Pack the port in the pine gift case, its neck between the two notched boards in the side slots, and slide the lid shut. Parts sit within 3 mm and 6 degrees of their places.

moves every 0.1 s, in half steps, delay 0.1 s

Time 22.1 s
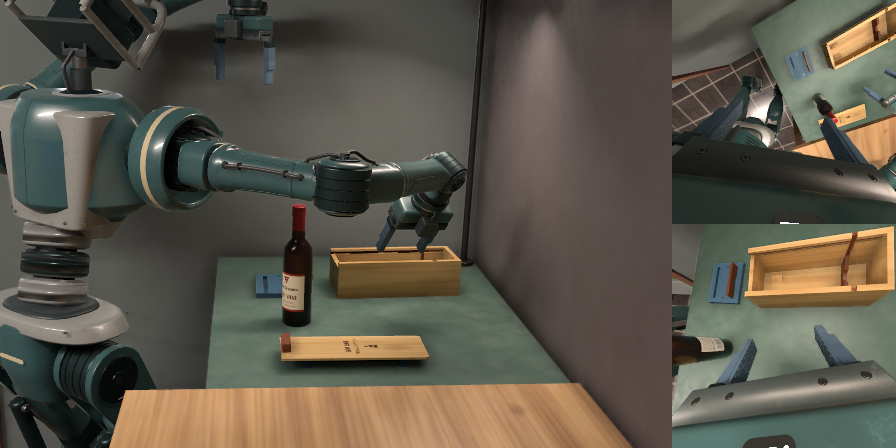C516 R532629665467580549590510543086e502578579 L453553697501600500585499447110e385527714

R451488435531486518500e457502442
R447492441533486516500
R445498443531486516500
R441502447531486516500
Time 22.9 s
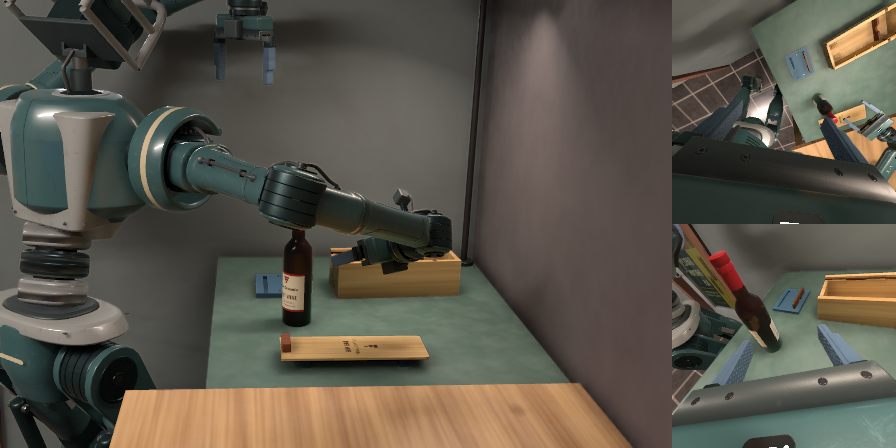C516 R509627639440540569577504564090e485579559 L453553697501600500585499447110e385527714

R436526495519490511500
R451526509510494507500
R471520518
R485514515
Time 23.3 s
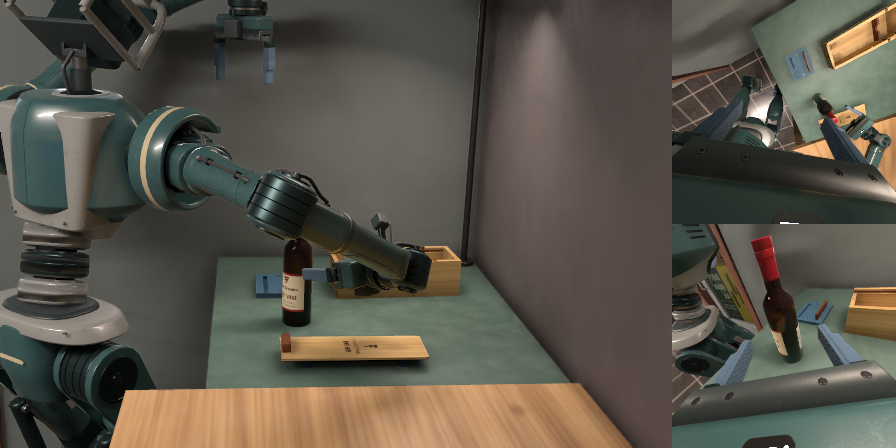C516 R496632637433524570572500569090e482581557 L453553697501600500585499447110e385527714

hold
R498502502500500500500
hold
hold
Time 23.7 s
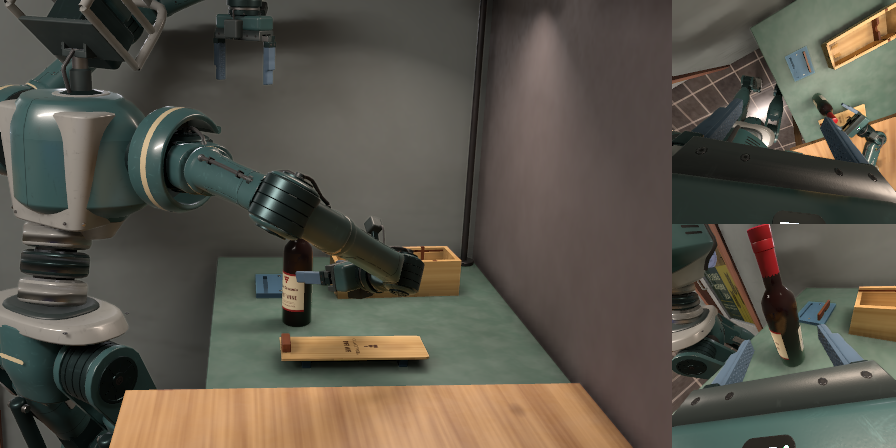C516 R494634639433524570572500569090e483581557 L453553697501600500585500447110e385527714

hold
R494504508500500500480
R483508517
R475510525
R472510529
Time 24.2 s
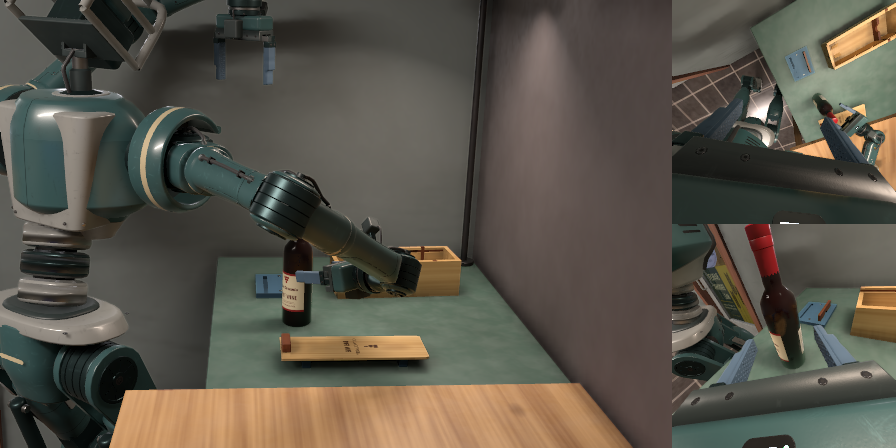C516 R492634641433524570572500569075e483581558 L453553697501600500585500447110e385527714

R470510530500498502500
R468510530
R475510527498500500500
R481508521
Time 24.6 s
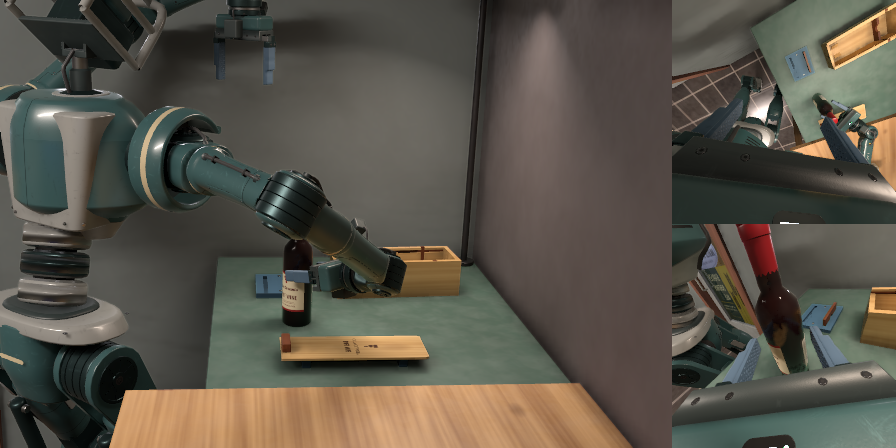C516 R485637647432524569571501570070e485581559 L453553697501600500585500447110e385527714

R489504511
R496502504
hold
R500500500500500500460
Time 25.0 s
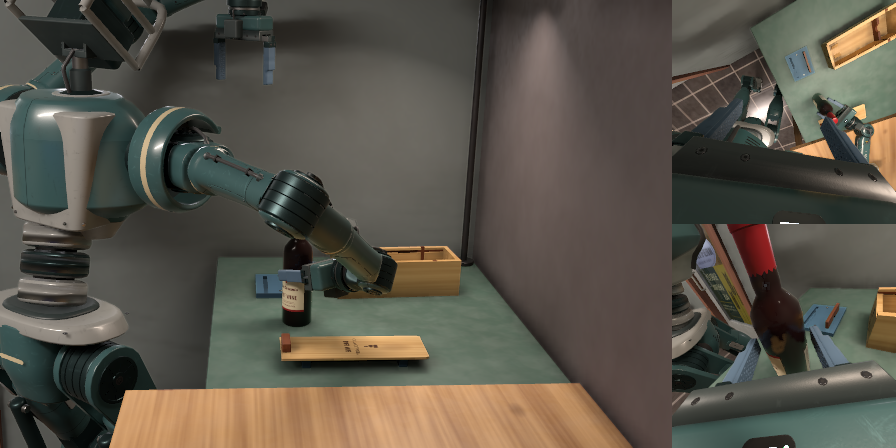C516 R483638650432524569571501570070e486581560 L453553697501600500585500447110e385527714

R500500500500500500460
R500500500500500500460
R500500500500500500460
R500500500500500500490
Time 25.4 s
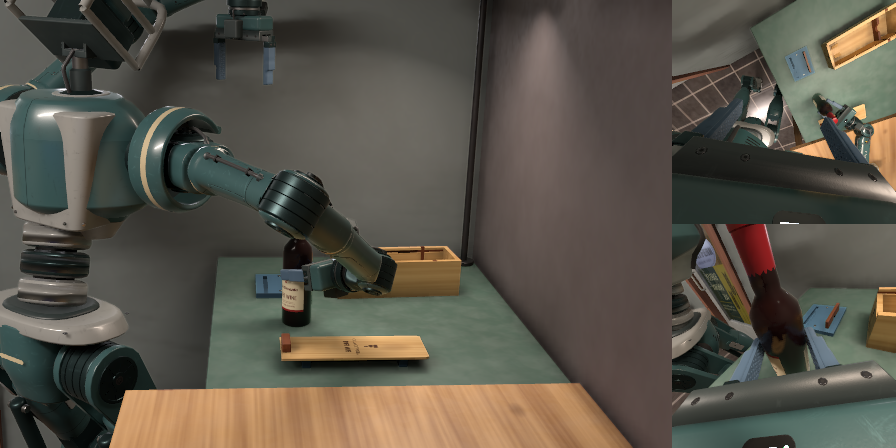C516 R483638650432524569571501570056e486581560 L453553697501600500585500447110e385527714

R500500500500500500490
R500500500500500500490
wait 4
R500482500
R502460500
R508436506498502502500e475500481
R521424515496508504500e479496483
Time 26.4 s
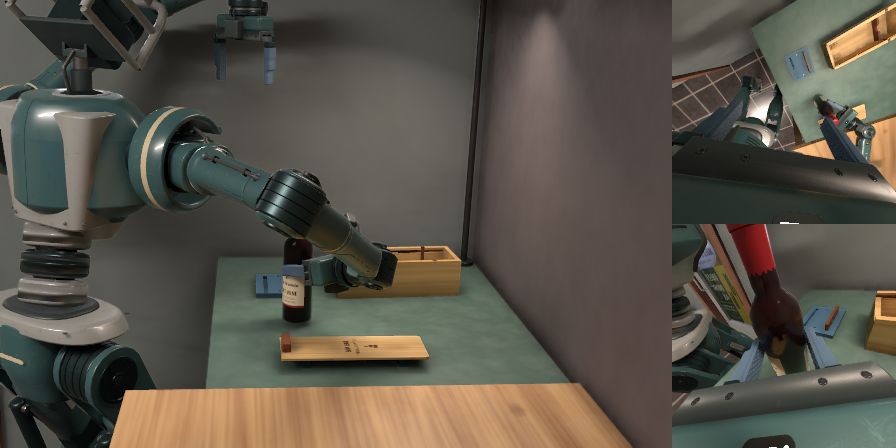C516 R483634650432525569572501570056e484581559 L453553697501600500585500447110e385527714

R544432534490516505500e500496500
R565448552482524507500
R577456558478528507500
R579458558478528507500
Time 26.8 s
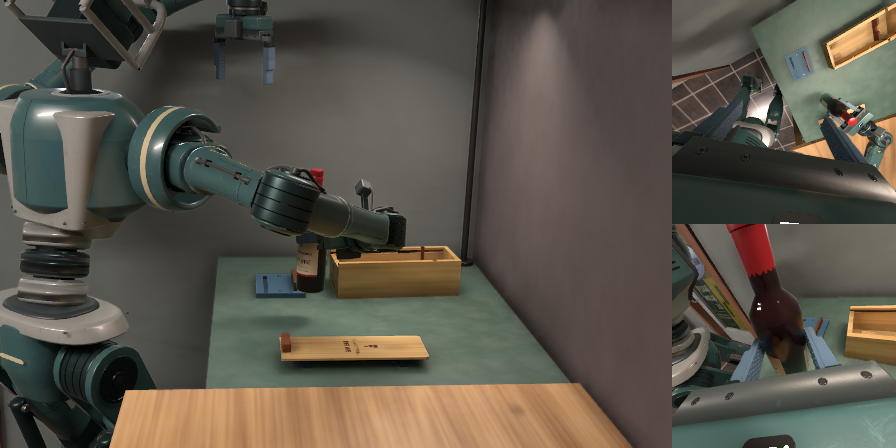C516 R492621657439530574579510561056e484580558 L453552697501600500585500447110e385527714

R579458558479528509500
R579460558479528509500
R579460556478528507500
R577460556478530507500
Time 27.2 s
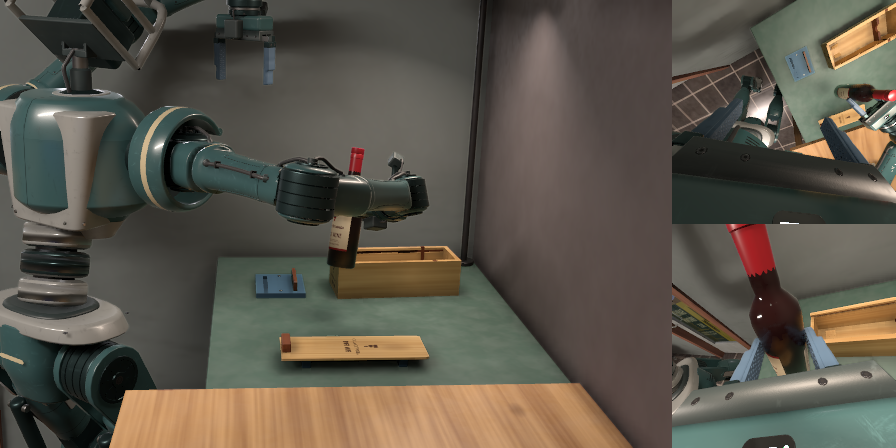C516 R509612670453540579588523541056e492578565 L453553697501600500585500447110e385527714

R571464552477530509500
R564470548477528509500
R554478541478528507500
R546484539478530507500
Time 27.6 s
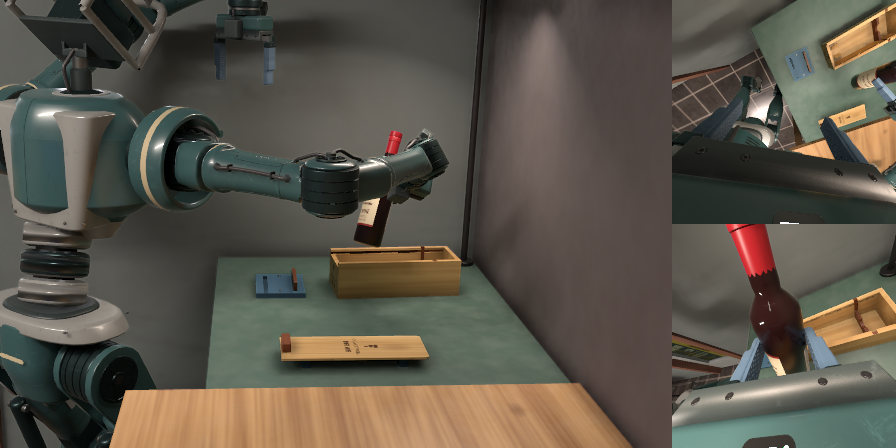C516 R524605681467552579593534517056e500577575 L453553697501600500585500447110e385527714

R536490532478528507500
R527496527478528507500
R519502521477530509500
R509508517479528509500
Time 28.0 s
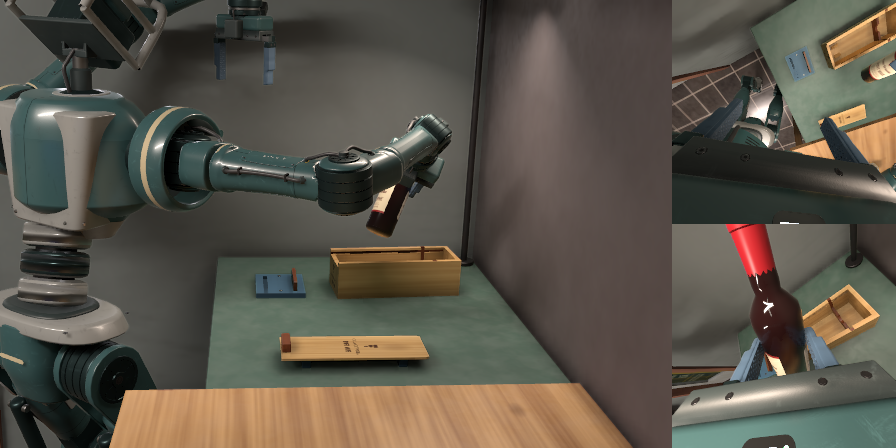C516 R532603689481564574592538491056e505578583 L453553697501600500585500447110e385527714

R505512514478528507500
R503512514478528507500
R503512514477528509500
R501512512477528509500
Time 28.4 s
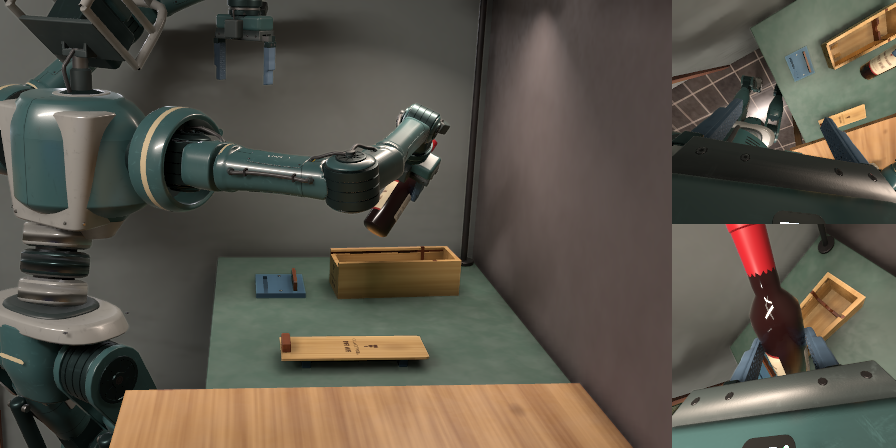C516 R534606692492575565585539465056e508578589 L453553697501600500585500447110e385527714

R501512512478528507500
R501512512478528507500e514490539 Le500502500
R501512512477528509500
R501510512477528509500
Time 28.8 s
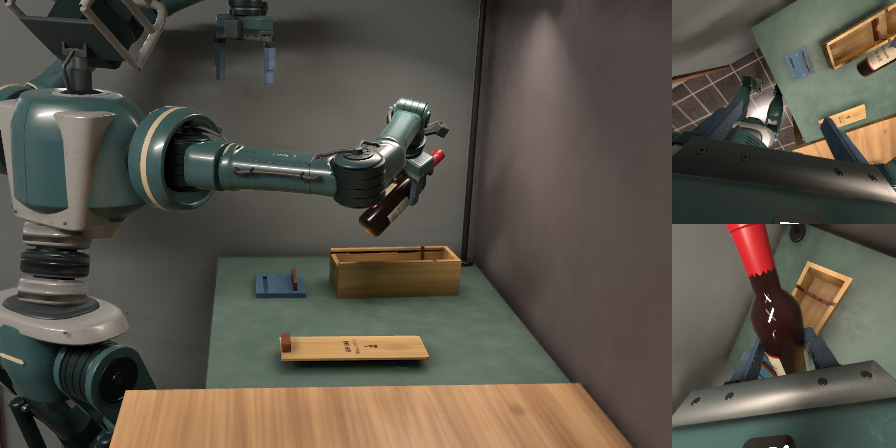C516 R534610695500585552573536442056e510578597 L453553697501600500585500447110e385527714

R501512512475528509500
R501510512476528507500
R499510512478528507500
R497510512478526507500
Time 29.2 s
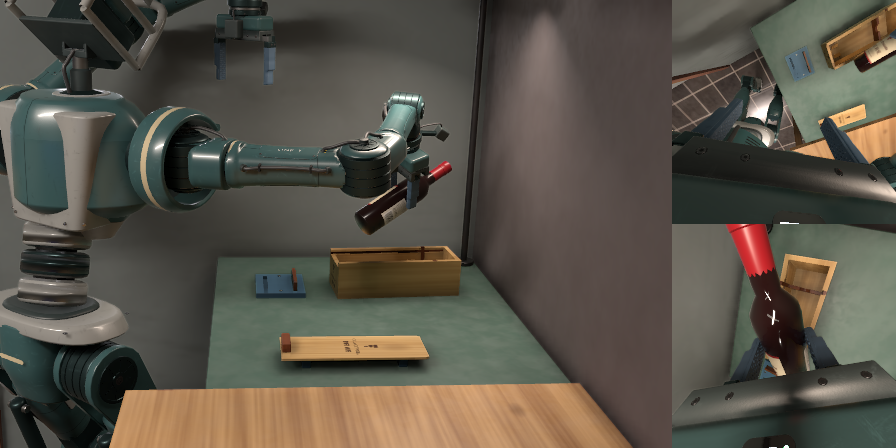C516 R535612698504593535557527422056e513576607 L453553697501600500585500447110e385527714

R499510512477526509500
R499510512477528509500
R499510512478528507500
R497510512478526507500
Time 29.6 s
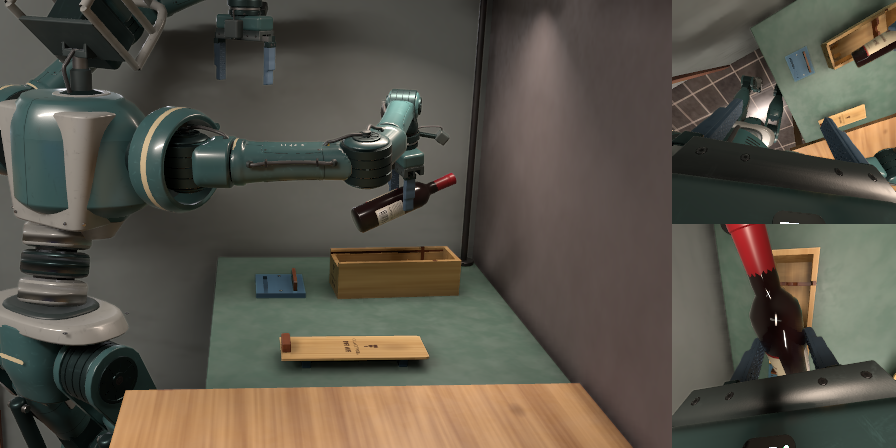C516 R535615701504598518538515409056e514575619 L453553697501600500585500447110e385527714

R497520510480524507500
R498532508482520505500
R498538504490512503500
R500532502
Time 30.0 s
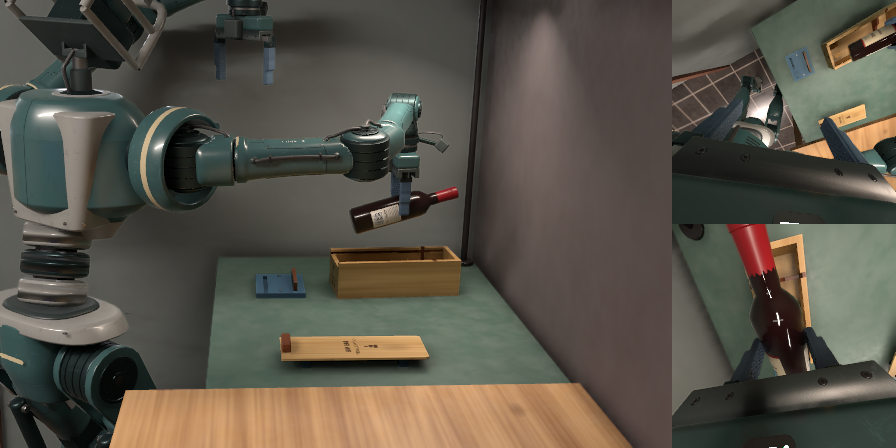C516 R535621703502600502520502402056e513575630 L453553697501600500585500447110e385527714

R500520500
R498508500
R498500500
hold
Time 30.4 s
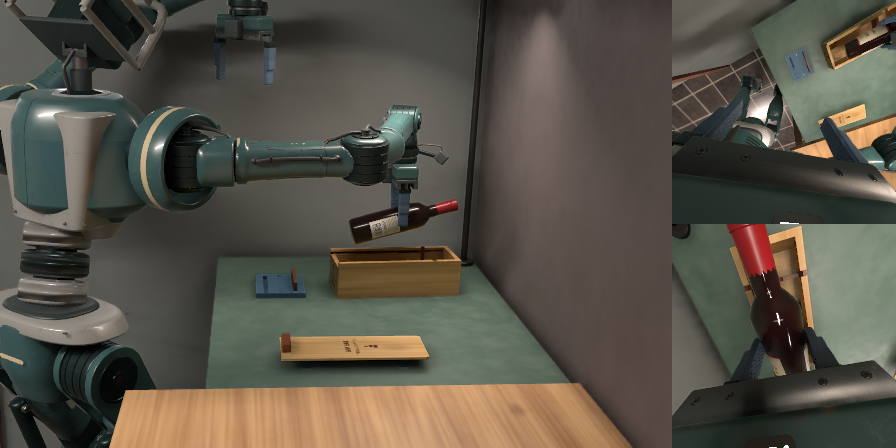C516 R535626703501600501518501402056e513577630 L453553697501600500585500447110e385527714

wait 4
R498494500
hold
hold
hold
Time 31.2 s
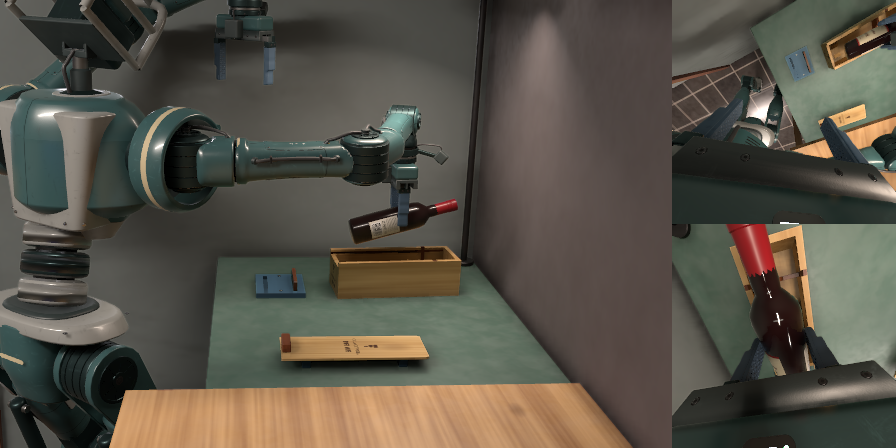C516 R535626703501600501519501402056e513577630 L453553697501600500585500447110e385527714

R498514500498500502500
R498534500
R498550500498500500500
R498558500
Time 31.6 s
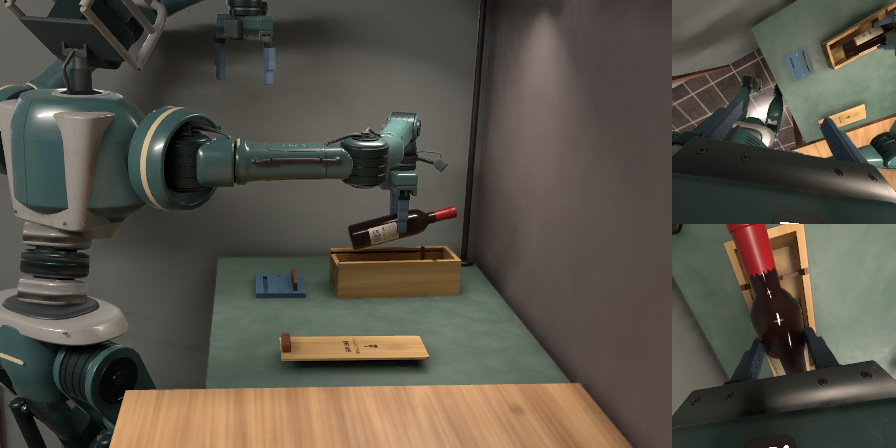C516 R534631703500600500519500402056e513578631 L453553697501600500585500447110e385527714

R498562500
R498560500
R500544500
R500530500
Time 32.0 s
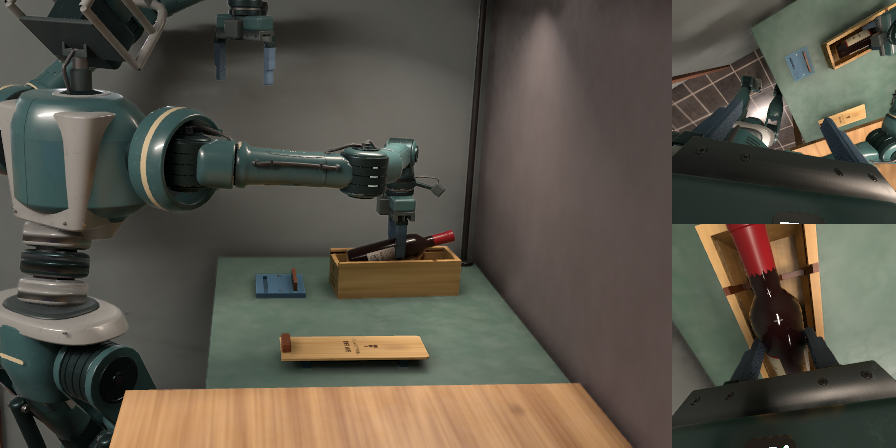C516 R534645703501600500519500402056e513583631 L453553697501600500585500447110e385527714

R500518500
R498514500
R500506500
R500502498
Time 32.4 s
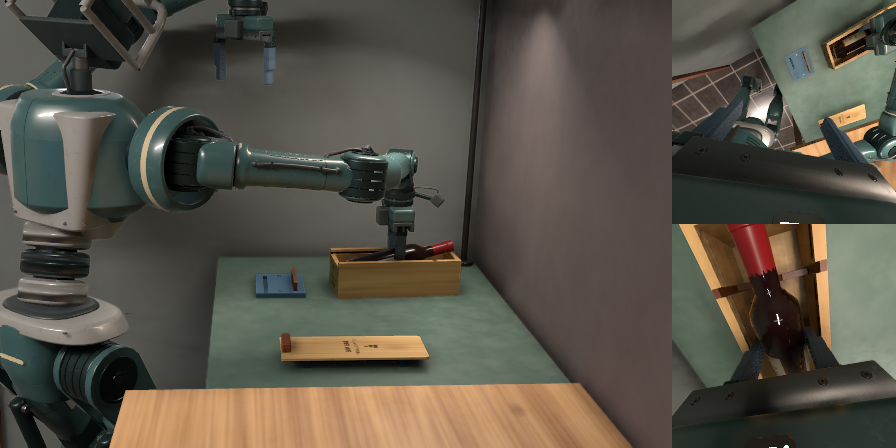C516 R534650704501600500519500402056e513586631 L453553697501600500585500447110e385527714

hold
hold
hold
R498498500500502500510
R498498500500502500505e500494500
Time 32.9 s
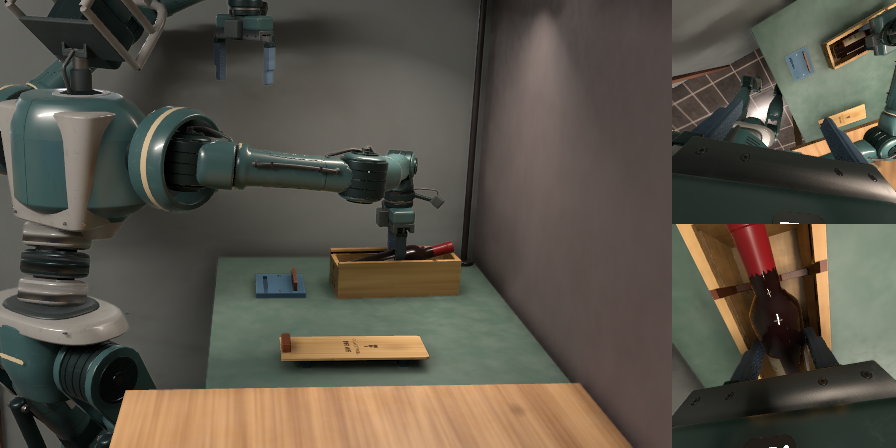C516 R534650703501600500518500402056e513586631 L453553697501600500585500447110e385527714

Re500494500
hold
hold
hold
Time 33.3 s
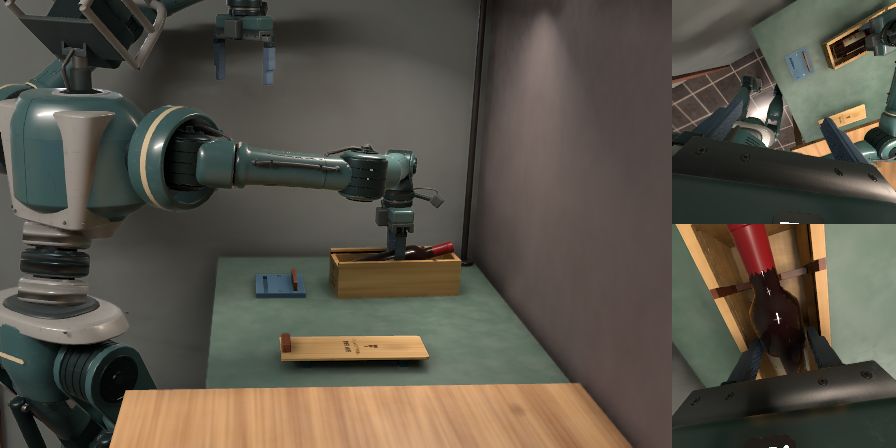C516 R534650703501600500518500402061e513585631 L453553697501600500585499447110e385527714

hold
R500484500
R502468500
R508450500500500498500
R518444503502500492500
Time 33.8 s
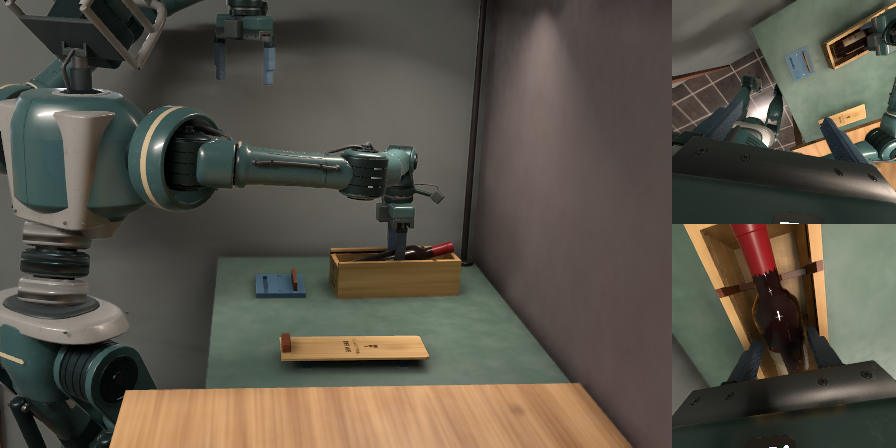C516 R534646703501600500518500402061e513584631 L453553697501600500585499447110e385527714

R540462508503500482500
R559486511506500472500
R571498512506500466500
R574498510506500466500
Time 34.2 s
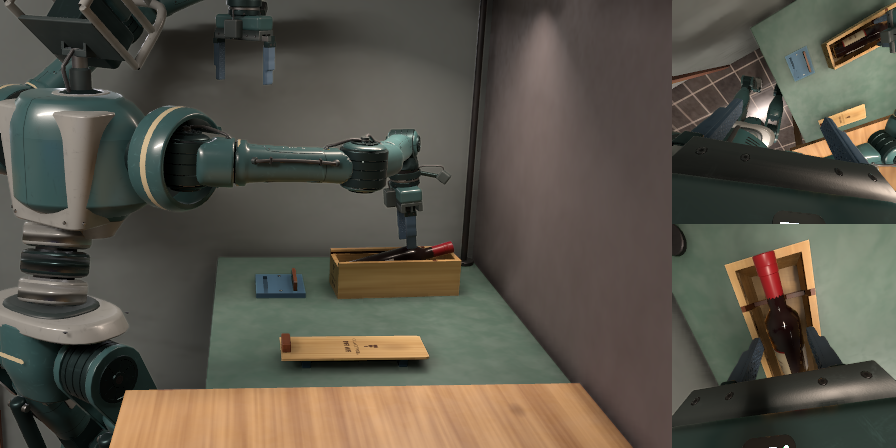C516 R542638705513599503518500402061e513581631 L453553697501600500585499447110e385527714

R569496512506500468500
R563496511506500470500
R548498509505500476500
R532500506505498484500
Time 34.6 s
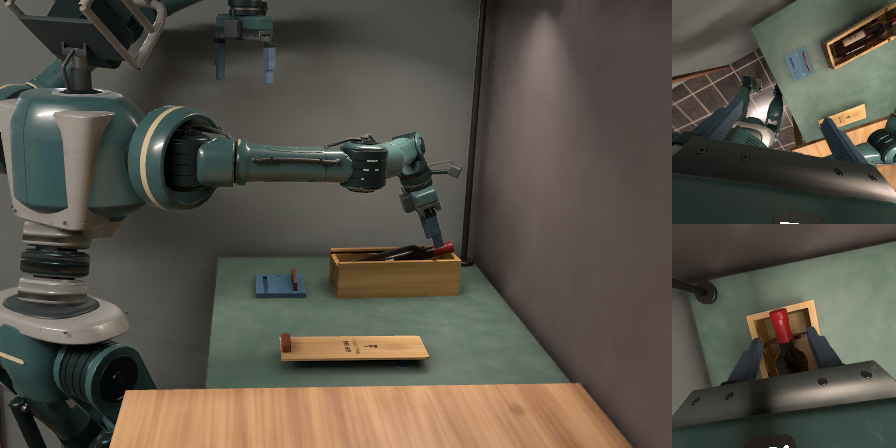C516 R557638708536593507518500402061e513581632 L453553697501600500585499447110e385527714

R516500503502500492500
R508500500500500496500
hold
hold
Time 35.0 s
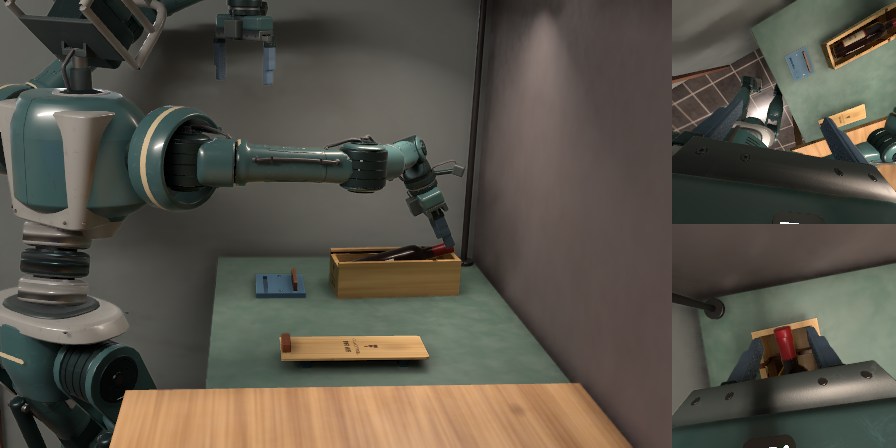C516 R562638708543590509518501402061e513582632 L453553697501600500585499447110e385527714

hold
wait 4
R500512500500500500475
R498524502
R498530502
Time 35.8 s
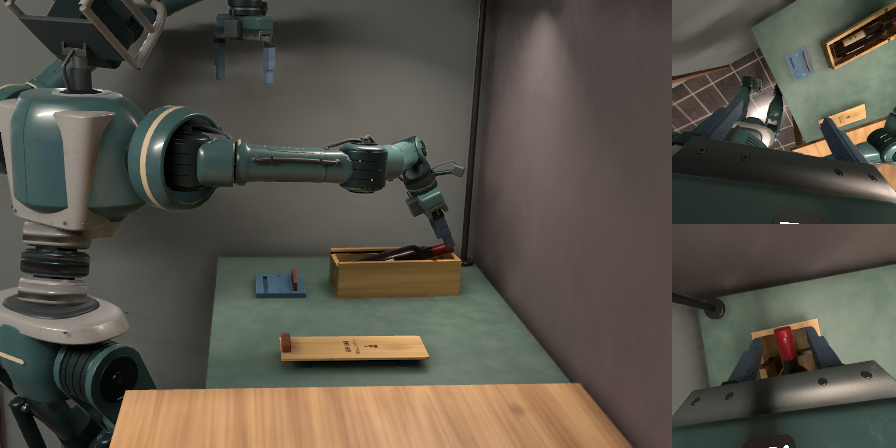C516 R562639708543590509519501402056e513582632 L453553697501600500585499447110e385527714

R498528502
R500516502
R500506500
hold
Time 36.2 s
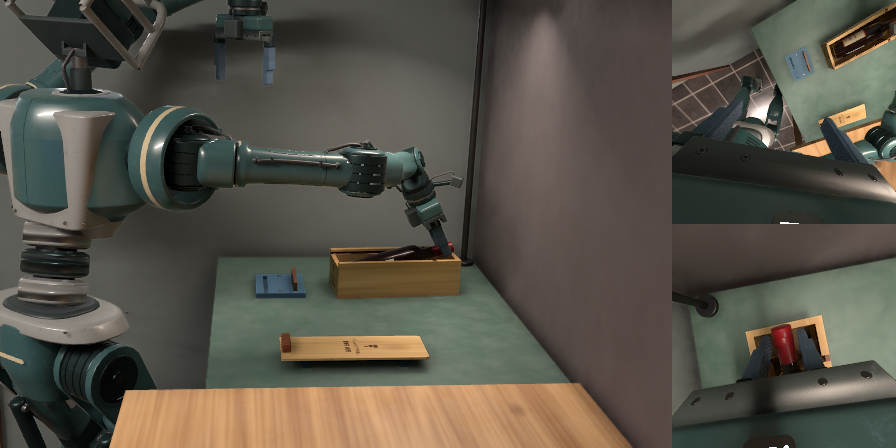C516 R561644709543590509519501402036e512584633 L453553697501600500585499447110e385527714

R500500500500500498464
hold
R500500500500500500500
hold
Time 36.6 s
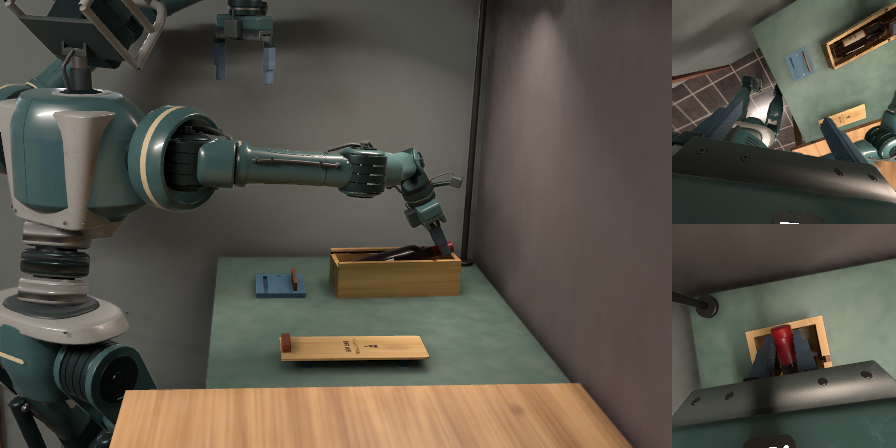C516 R561644709544589509519501402025e513584633 L453553697501600500585499447110e385527714

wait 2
R494494498500500498500
R488492497500500496500
R482494497
R480500495e502494492
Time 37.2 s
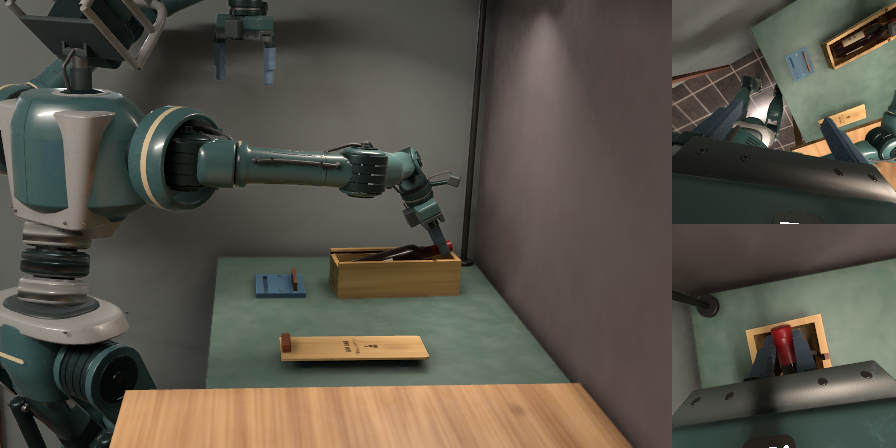C516 R560643709545589509519501402025e513584632 L453553697501600500585500447110e385527714

R488508497500500506500e500494496
R496518500499500510500
R502526502497500514500
R504532500497500518500
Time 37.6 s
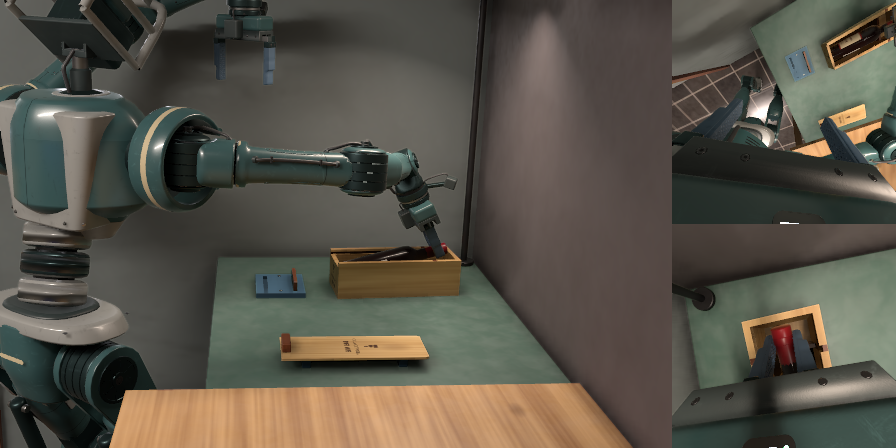C516 R558645708542591509519501402025e513583632 L453553697501600500585500447110e385527714

R502534500497500518500
R498534500497502518500
R496526502499500516500
R496522500499500512500
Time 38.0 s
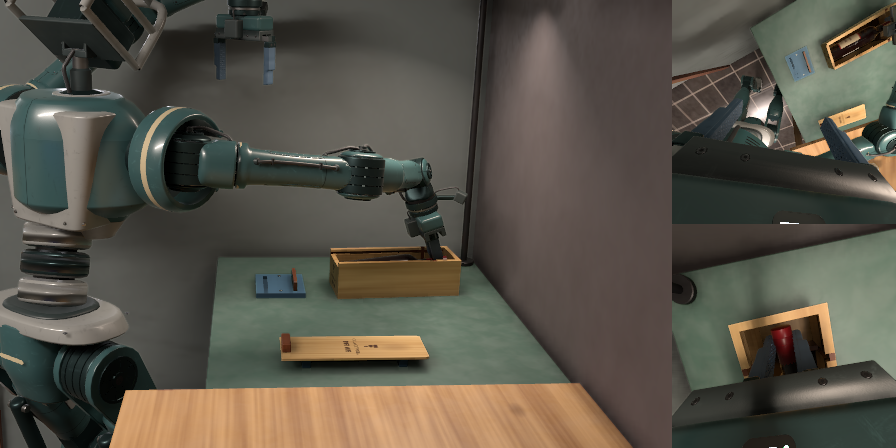C516 R558653708529596506518500402025e512587637 L453553697501600500585500447110e385527714

R498516500499500510500
R500514500498500508500
R500506500
R500502500500502502500
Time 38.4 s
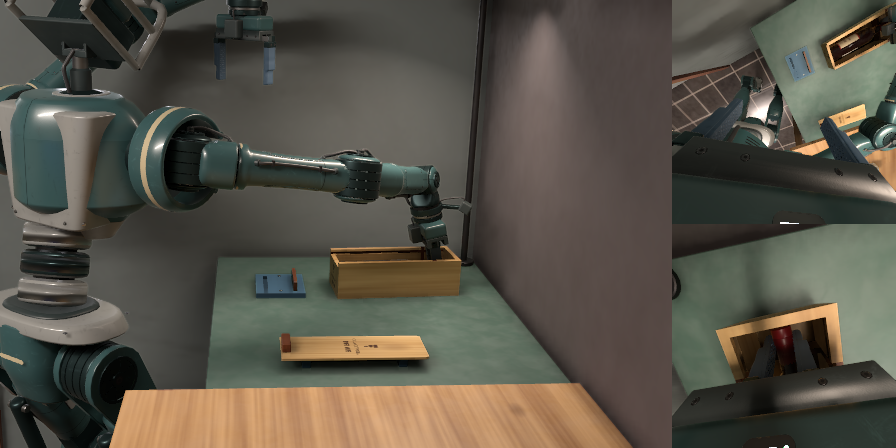C516 R558657708521598505519501402025e510589640 L453553697501600500585500447110e385527714

hold
hold
hold
R500502500500500500510
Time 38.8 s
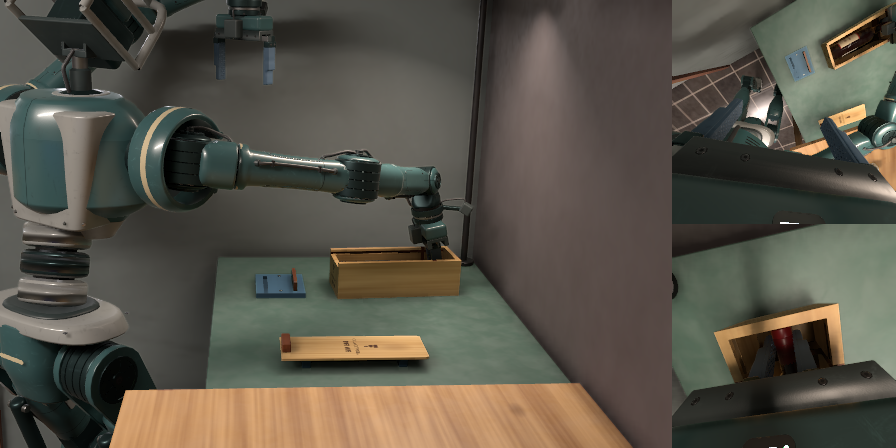C516 R558658708520598504518501402025e510589641 L453553697501600500585500447110e385527714

hold
hold
hold
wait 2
R500480500
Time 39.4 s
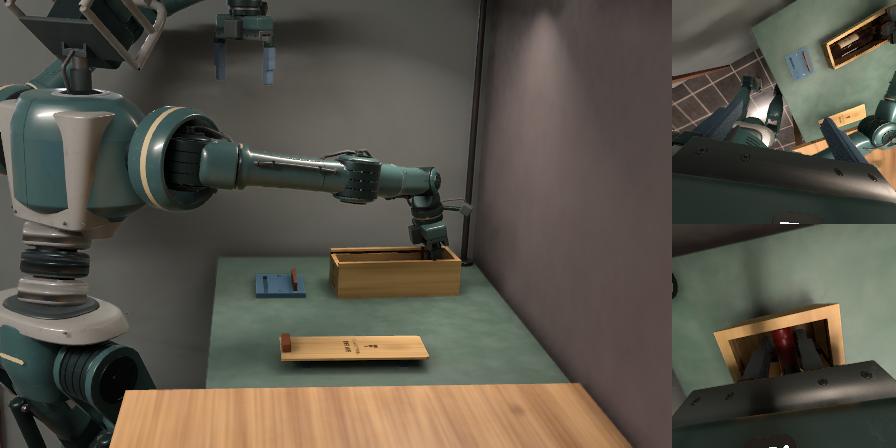C516 R558658708520598504518501402035e510589641 L453553697501600500585499447110e385527714

R500458500
R498434500
R490422499500496502500
R462430500498486502500
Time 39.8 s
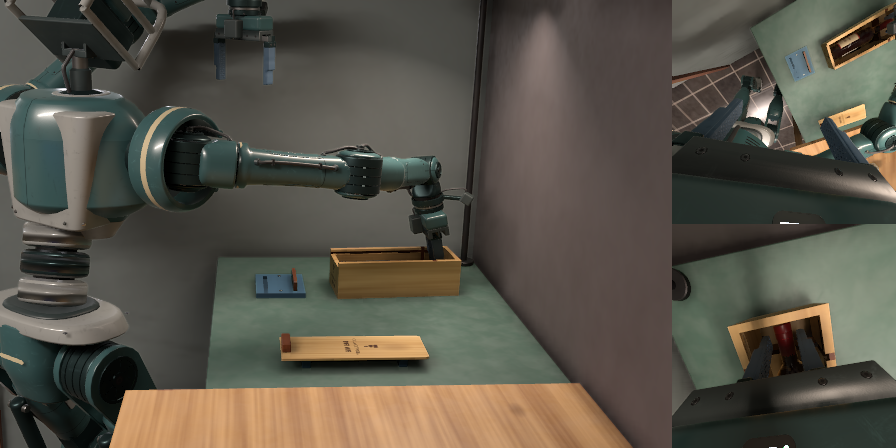C516 R558650708521598504518501402035e511586639 L453553697501600500585499447110e385527714

R430446498496474504500
R410462497496468504500
R400470499496464504493
R398476498494462504500
